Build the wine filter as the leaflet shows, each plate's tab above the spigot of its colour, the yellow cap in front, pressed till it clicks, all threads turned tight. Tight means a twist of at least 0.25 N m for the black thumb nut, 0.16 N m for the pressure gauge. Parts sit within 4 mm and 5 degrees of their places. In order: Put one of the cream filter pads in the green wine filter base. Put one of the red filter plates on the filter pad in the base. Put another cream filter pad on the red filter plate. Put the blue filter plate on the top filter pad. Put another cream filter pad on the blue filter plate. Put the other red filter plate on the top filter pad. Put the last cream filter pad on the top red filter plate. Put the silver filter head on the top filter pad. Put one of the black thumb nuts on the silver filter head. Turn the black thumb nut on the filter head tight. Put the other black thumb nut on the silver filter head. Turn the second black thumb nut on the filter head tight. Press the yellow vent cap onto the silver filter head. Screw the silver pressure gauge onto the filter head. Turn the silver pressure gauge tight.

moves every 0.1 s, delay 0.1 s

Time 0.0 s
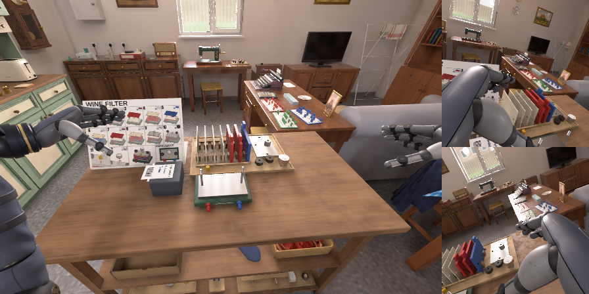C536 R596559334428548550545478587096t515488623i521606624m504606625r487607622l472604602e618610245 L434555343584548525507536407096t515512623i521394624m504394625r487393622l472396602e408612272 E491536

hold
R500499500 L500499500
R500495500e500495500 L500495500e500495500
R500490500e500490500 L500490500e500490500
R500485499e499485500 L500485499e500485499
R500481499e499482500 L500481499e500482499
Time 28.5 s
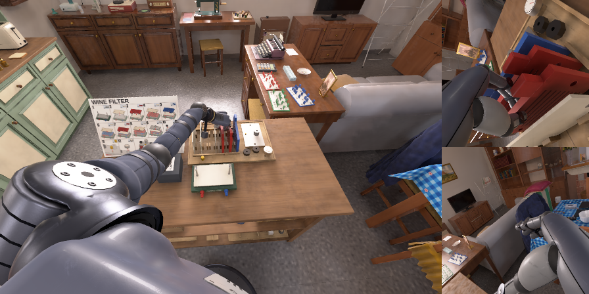C551 R644554240482548586593478531096t515488623i521606624m504606625r487607622l472604602e597604161 L500666417496590543400500492006t516464624i524443625m510443625r490460559l479460554e450608325 E535551

L500469500
L500459500r499499499l500499498
L500453500
L500452500
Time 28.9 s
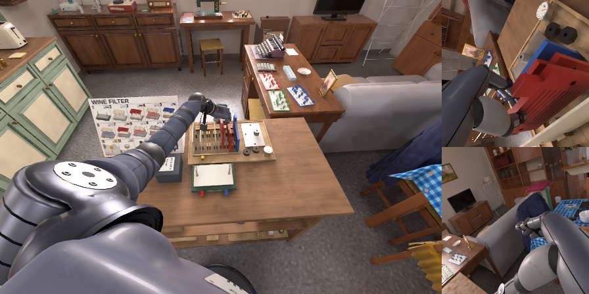C551 R644554240482548586593478531096t515488623i521606624m504606625r487607622l472604602e597604161 L500650417496590543400500492006t516464624i524443625m510443625r490459557l478458551e445606326 E535551

L500456497501503502500r500499499
L501462493505507506500
L501471487508509510500
L500481481509511512500
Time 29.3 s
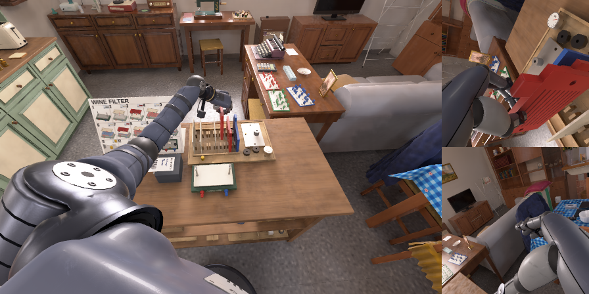C551 R644554240482548586593478531096t515488623i521606624m504606625r487607622l472604602e597604161 L500634414493587549400492500006t516464624i524443625m510443625r490458556l478458551e440603327 E535551

L499489478510512512500
L498494476510512512500e484505491
L498498475510512512500
L498501474510512512500m495518490r500499499
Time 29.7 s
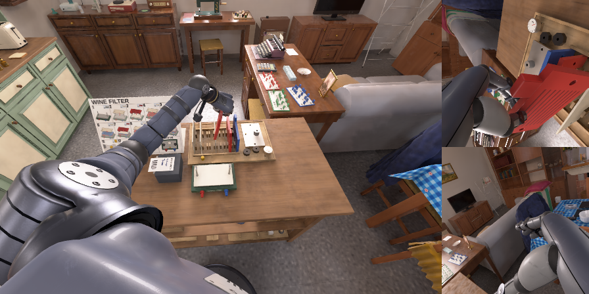C551 R644554240482548586593478531096t515488623i521606624m504606625r487607622l472604602e597604161 L499631405488576563405473514006t516464624i524443625m510443625r490458556l478458551e433605324 E535551

L498503473510512512500
L498504473509511511500
L497505473509511511500
L497506472510512512500
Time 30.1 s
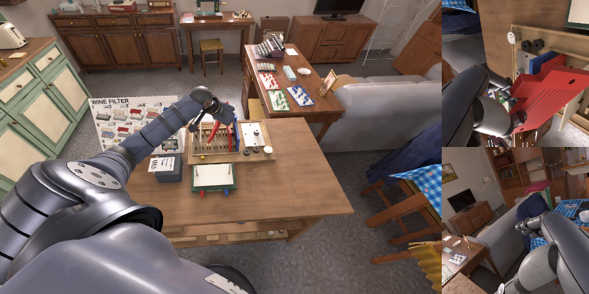C551 R644554240482548586593478531096t515488623i521606624m504606625r487607622l472604602e597604161 L498632394488564576414455525006t516464624i524443625m509443625r490457556l478458551e425605319 E535551

L496507472510512512500
L496508472510512512500
L496509472510512512500i497515494
L496510472510512512500
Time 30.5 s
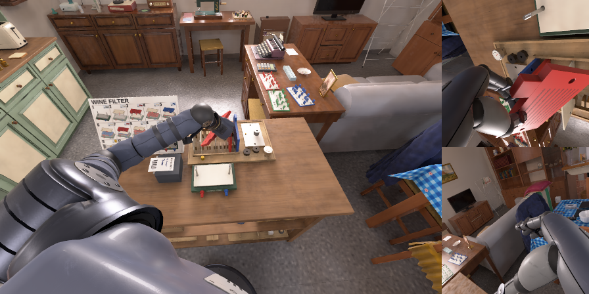C551 R644554240482548586593478531096t515488623i521606624m504606625r487607622l472604602e597604161 L497635383492550586429436531006t517464624i524443625m509443625r490457556l478458551e417604315 E535551

L495511472510511512500
L495511472510511512500
L495512472510512512500
L495512473510512512500e489501487
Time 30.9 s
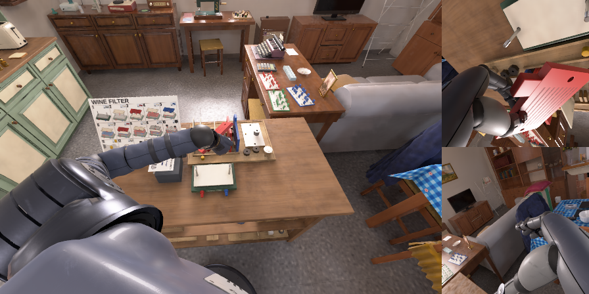C551 R644554240482548586593478531096t515488623i521606624m504606625r487607622l472604602e597604161 L496639371500536593447421531006t517464624i524442625m509443625r490457556l478458551e411603311 E535551

L494513473510511512500
L494514473510511512500
L494515474511512512500
L494516475511512511500
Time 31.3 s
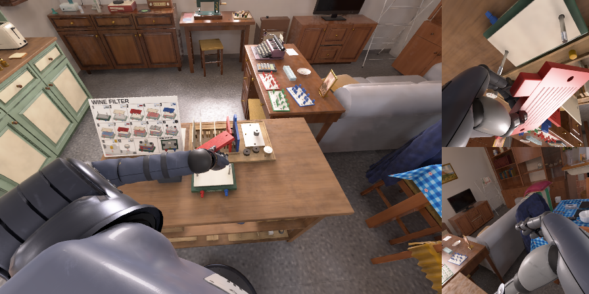C551 R644554240482548586593478531096t515488623i521606624m504606625r487607622l472604602e597604161 L494645360512522597467409525006t517464624i524442625m509444625r490457556l478458551e407604305 E535551

L494517475510512511500
L494517476510511512500
L494518479511511512500
L494520482510511511500
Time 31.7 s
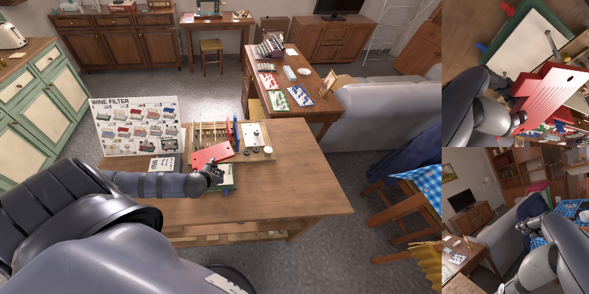C551 R644554240482548586593478531096t515488623i521606624m504606625r487607622l472604602e597604161 L492652350525511596487402514006t517464624i524442625m509444625r490457556l478458551e404604301 E535551

L496518487509510510500
L497515492507507507500
L498510496504504504500
L499504499501502502500
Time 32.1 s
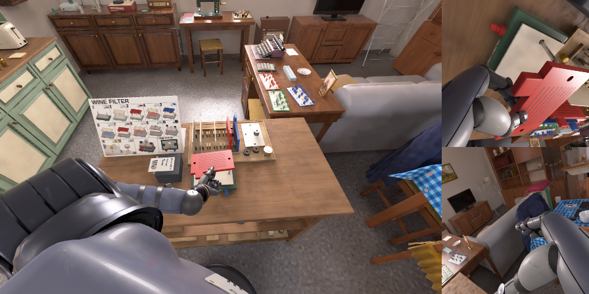C551 R644554240482548586593478531096t515488623i521606624m504606625r487607622l472604602e597604161 L491658346535505594499400505006t517464624i524442625m509444625r490457556l478458551e403605298 E535551

hold
hold
hold
L500500499502500501500
L501501499503500503500t501467483i497515494m496518490
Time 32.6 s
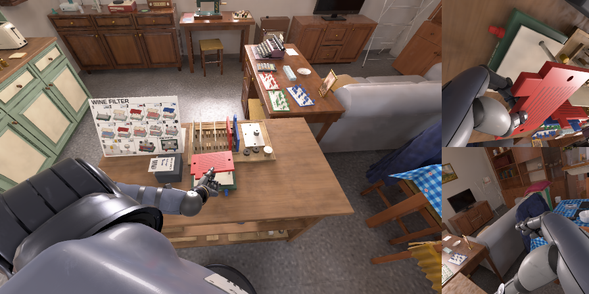C551 R644554240482548586593478531096t515488623i521606624m504606625r487607622l472604602e597604161 L491659346536505593500400505006t517464624i524442625m509444625r490457556l478458551e403605298 E535551

L501503499503500504500
L501502500503501504500
L501503500502501504500m499514492
L500504500502500503500
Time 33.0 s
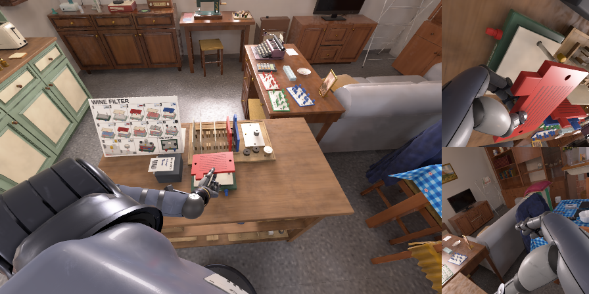C551 R644554240482548586593478531096t515488623i521606624m504606625r487607622l472604602e597604161 L491660346536503593505400501006t517464624i523442625m505444624r490457556l478458551e405607297 E535551

L500506500i498516493m501513493
L500506499m502511495
L500504500t502467483m502512494
L500502501i497514494m499516491
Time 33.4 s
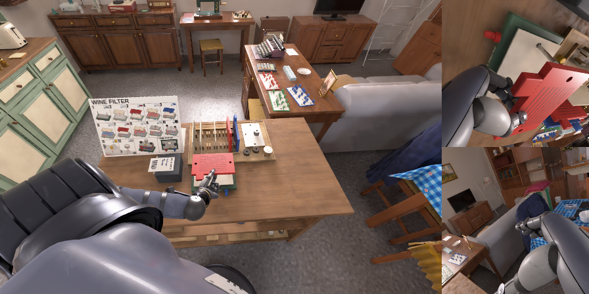C551 R644554240482548586593478531096t515488623i521606624m504606625r487607622l472604602e597604161 L491662346536503593507400500006t516463624i525442625m506443625r490457556l478458551e406609296 E535551

hold
L501500500
L501500498t501467483m504511495
L500500497
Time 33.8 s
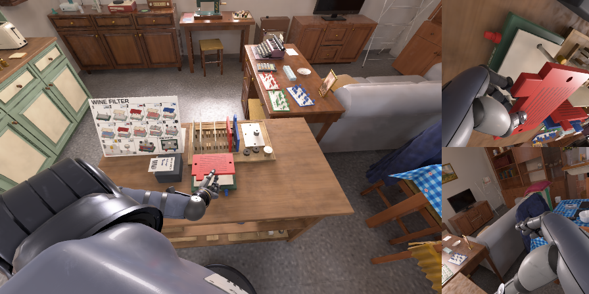C551 R644554240482548586593478531096t515488623i521606624m504606625r487607622l472604602e597604161 L491663346536503593507400500005t516463624i525442625m500444624r490457556l478458551e406609296 E535551

L499500498
Lt500468484i496515494m502515492
L498500501
L498501502m500517491
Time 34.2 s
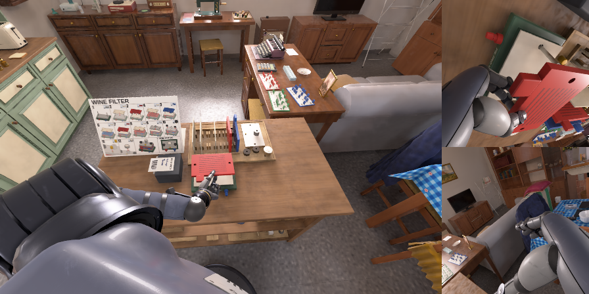C551 R644554240482548586593478531096t515488623i521606624m504606625r487607622l472604602e597604161 L491663345536503593507400500006t516463624i525442625m506442625r490457556l478458551e406609296 E535551

L500503501
L501504500
Li496516493m502516492
hold
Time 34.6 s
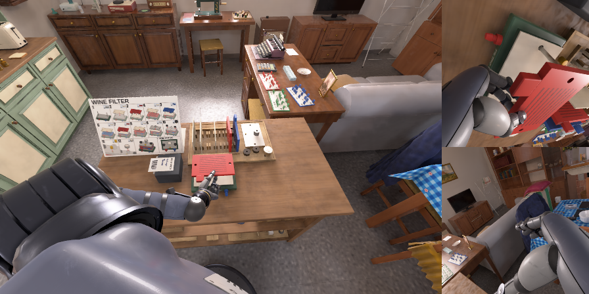C551 R644554240482548586593478531096t515488623i521606624m504606625r487607622l472604602e597604161 L491664346536503593507400500006t515463624i525441625m503443625r490457556l478458551e406609296 E535551

hold
L500507500499500500500m497518490
L500515500498500500500
L500520499497500500500
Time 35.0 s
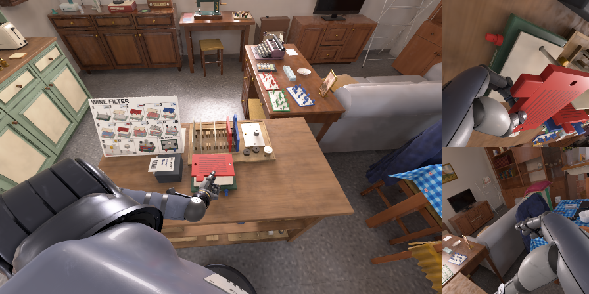C551 R644554240482548586593478531096t515488623i521606624m504606625r487607622l472604602e597604161 L491666346536504593507400501006t516463624i524442625m510443625r490457556l478458551e407610296 E535551

L500520499496500500500i497515494m495519489
L500519500496500500500
L500516500497500500500
L500509499498500500500t502468484m500517491
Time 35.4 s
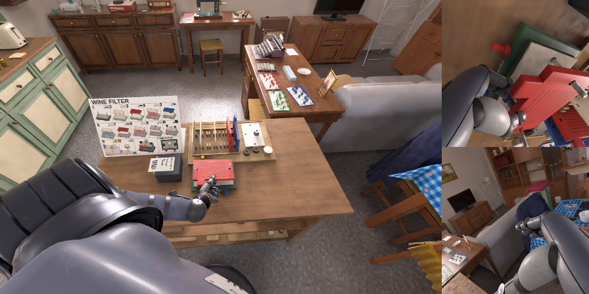C551 R644554240482548586593478531096t515488623i521606624m504606625r487607622l472604602e597604161 L491675346536508593507400506006t514463624i525442625m504443625r490457556l478458551e409612295 E535551

hold
Li497514494m501515492
L500501500
hold
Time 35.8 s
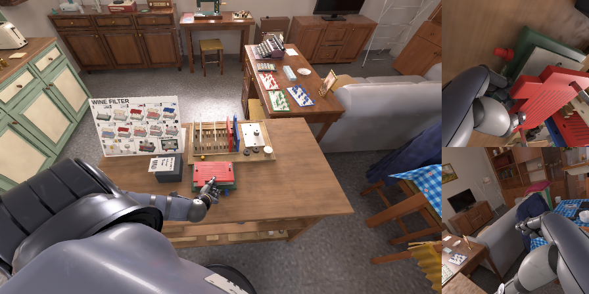C551 R644554240482548586593478531096t515488623i521606624m504606625r487607622l472604602e597604161 L491676346536510593507401508006t515464624i525443625m506443625r490457556l478458551e409612295 E535551

Lm498517491
Lt501475489i497511496m498513493
Lt500491497i499504499m499505498
Lt499500500i500499500m498499500
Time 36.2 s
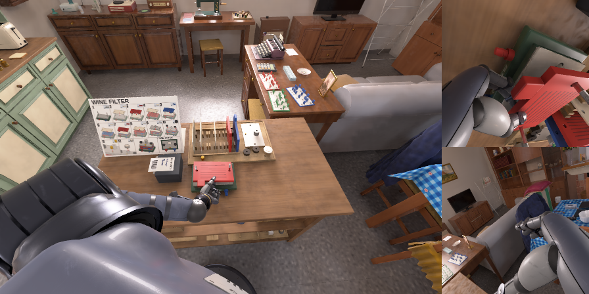C551 R644554240482548586593478531096t515488623i521606624m504606625r487607622l472604602e597604161 L491676346536510593507401508006t515464624i525443625m508443625r490457556l478458551e409612295 E535551

Lt499502500i500498500m500498500
Lt499502500i500497500m500496500
Lt499501499i500497500
Lm500496500
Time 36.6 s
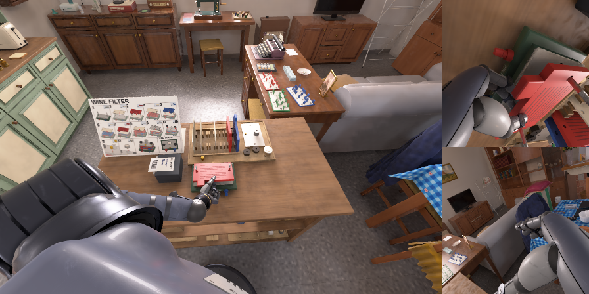C551 R644554240482548586593478531096t515488623i521606624m504606625r487607622l472604602e597604161 L491676346536510593507401508011t515467624i525440625m507443624r490457556l478458551e409612295 E535551

Lm500495501
Li500501500m500495501
Lm500494502
L500501498m500493502
L498502490
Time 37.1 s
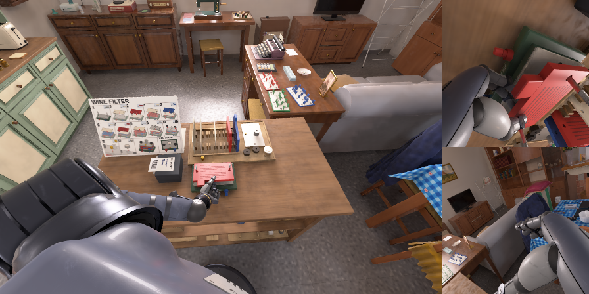C551 R644554240482548586593478531096t515488623i521606624m504606625r487607622l472604602e597604161 L491676345536510593507401508013t515468624i525439625m507441624r490457556l478458551e409612295 E535551

L496502483499500499500m500493502
L497494483497497496500m500499500
L498485489495493493500i500502499m500503499
L500480500493490491500
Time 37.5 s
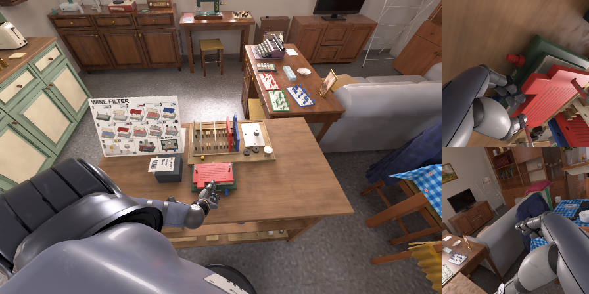C551 R644554240482548586593478531096t515488623i521606624m504606625r487607622l472604602e597604161 L490674339532512594501401512015t515468624i525439625m507436625r490457556l478458551e407611293 E535551

L502480511491488489500i499500500r500501504l500501503
L504482518491488489500t500501501m500501500r500501503
L504483521491488489500i499498501r500502507l501502506
L504484523491488489500r500501504l500501504
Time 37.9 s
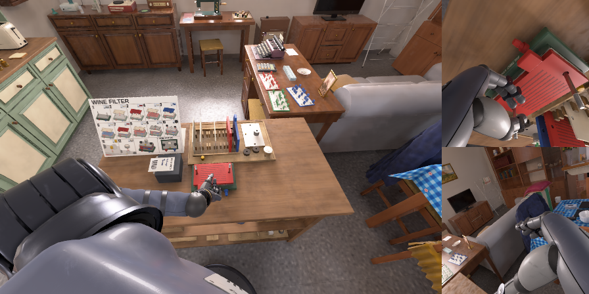C551 R644554240482548586593478531096t515488623i521606624m504606625r487607622l472604602e597604161 L490666345518520596482404524015t515469624i524439625m507438625r490458560l478460554e406609296 E535551

L503486524490488488500l500500503
L504487526491489488500r500500502l500500502
L503487527491489489500r500500502
L503488528491488489500r500500502
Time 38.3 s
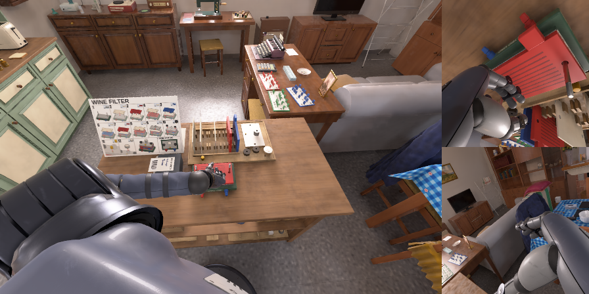C551 R644554240482548586593478531096t515488623i521606624m504606625r487607622l472604602e597604161 L491661356506531595462413531015t515469625i524438626m507438625r490459564l478460558e408607301 E535551

L503489529490488488500r500500502l500500501
L503490529490489488500
L502490530491489489500
L502491530491488489500r500501501l501501501e508501509
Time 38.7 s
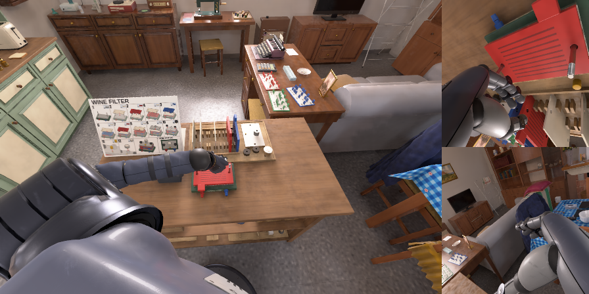C551 R644554240482548586593478531096t515488623i521606624m504606625r487607622l472604602e597604161 L492657368497544590442426534015t515469625i524438626m507438625r490459565l478460559e410606307 E535551

L502491530491488489500
L501492530491489489500
L501493530491489489500
L500493530491488488500
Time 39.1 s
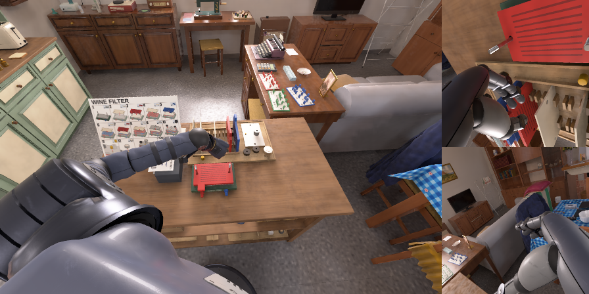C551 R644554240482548586593478531096t515488623i521606624m504606625r487607622l472604602e597604161 L492654381490557581425441532015t515469625i524438626m507438625r490460566l479461560e414605311 E535551

L500494530490488488500
L500494530491489489500
L500495530491489489500
L499497530491488489500
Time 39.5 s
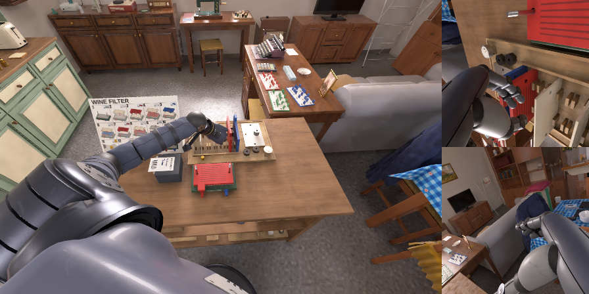C551 R644554240482548586593478531096t515488623i521606624m504606625r487607622l472604602e597604161 L492652393488570571412459525015t515469625i524438626m507438625r490460566l479461560e419605316 E535551

L499498529491488489500
L498498528491488489500
L498499528491489488500
L498501527491489488500
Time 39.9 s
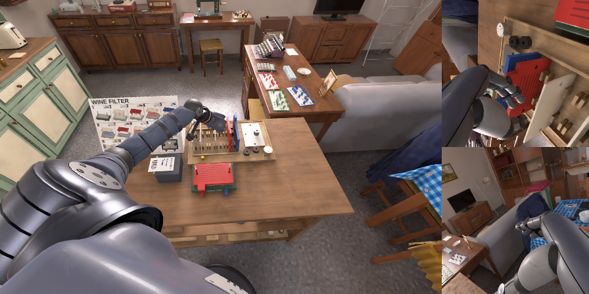C551 R644554240482548586593478531096t515488623i521606624m504606625r487607622l472604602e597604161 L491652405489581558403478513015t515469625i524438626m507438625r490460566l479461560e427605321 E535551

L498504525491488489500
L497507523491488489500
L498510520492489490500
L498511514494491492500
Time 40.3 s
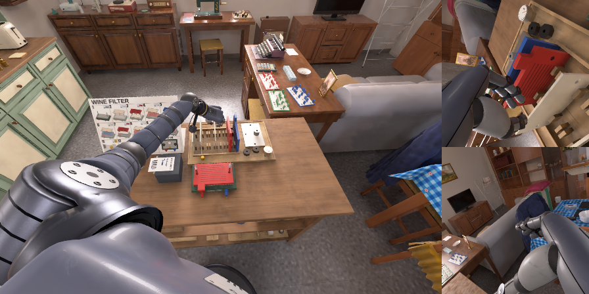C551 R644554240482548586593478531096t515488623i521606624m504606625r487607622l472604602e597604161 L491655415494589545400495498015t515469625i524438626m507438625r490460566l479461560e435604325 E535551

L499510507496494494500
L499506502498497497500
hold
hold
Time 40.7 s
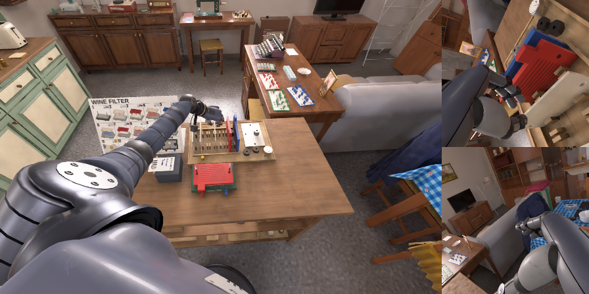C551 R644554240482548586593478531096t515488623i521606624m504606625r487607622l472604602e597604161 L490658416497591541400500492015t515469625i524438626m507438625r490460566l479461560e438605326 E535551

L500506500500500500500
L500511501
L500514501500500499500
L500514501
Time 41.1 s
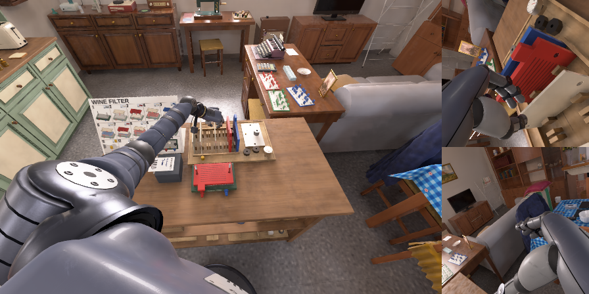C551 R644554240482548586593478531096t515488623i521606624m504606625r487607622l472604602e597604161 L490662417498591541400501492015t515469625i524438626m507438625r490460566l479461560e440605326 E535551

L500514499
L500511499
L500507500
L500503500
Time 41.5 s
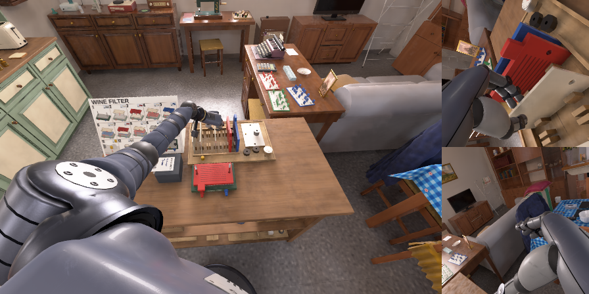C551 R644554240482548586593478531096t515488623i521606624m504606625r487607622l472604602e597604161 L491666417498591541400501492015t515469625i524438626m507438625r490460566l479461560e442606326 E535551

hold
hold
Lt500495500i500505500m500504500
Lt500494500
Li499506500m500505500
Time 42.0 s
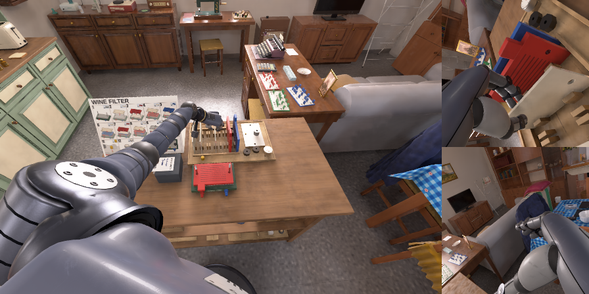C551 R644554240482548586593478531096t515488623i521606624m504606625r487607622l472604602e597604161 L490667417498591541400501492011t515467625i524440626m507440625r490460566l479461560e442606325 E535551

Lt500495500i499506500m500505500
Lt500495500i500506500m500505500
Lt500495500i500505500m500505500
Lt501496499i500503499m500501500
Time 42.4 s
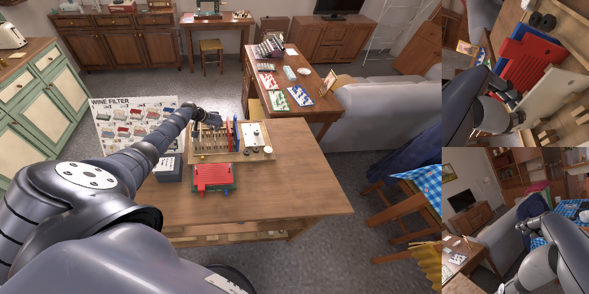C551 R644554240482548586593478531096t515488623i521606624m504606625r487607622l472604602e597604161 L491667417498591541400501492001t515462625i524446626m507446626r490460566l479461560e442606325 E535551

Lt501491496i498505497m499503498r500499498l500499499
Lt502485494i498507496m499505496r500500497l500500497
Lt502484494i498508497l501500497
Li498508497m500506497r500500497l501500497
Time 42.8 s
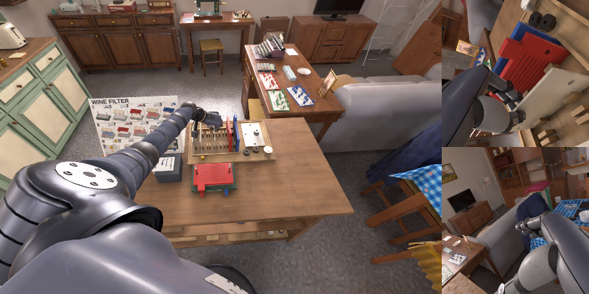C551 R644554240482548586593478531096t515488623i521606624m504606625r487607622l472604602e597604161 L490667417498591541400501492000t515461624i524446625m506446625r490460564l479461558e442606325 E535551

Lr500500497l501499497
Lr500500497
Lr500500497l500500498
Lr500500497l500500498
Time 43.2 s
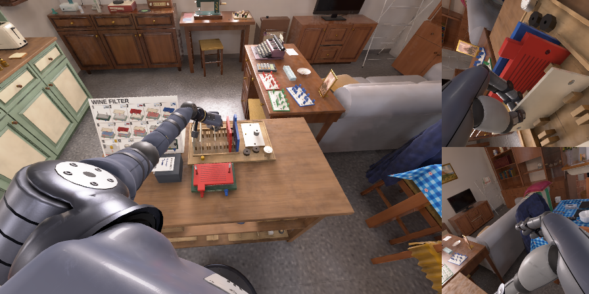C551 R644554240482548586593478531096t515488623i521606624m504606625r487607622l472604602e597604161 L490667417498591541400501492000t515461624i524447626m507446625r490460560l479460554e442606325 E535551

L500498500
L500488500
L500476500r499499498l500499498
L500464500
